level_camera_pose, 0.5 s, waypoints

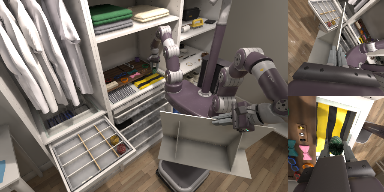R 71 792 1387, 0 100 0, 88 0 -48, 45. L 267 497 447, -63 65 42, 18 -40 90, 7. Base. Camera 959, -2 63 78, 100 4 0
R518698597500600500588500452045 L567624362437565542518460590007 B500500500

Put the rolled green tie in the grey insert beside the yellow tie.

R531699562499600499599501487042 L567624362437565543518459589000
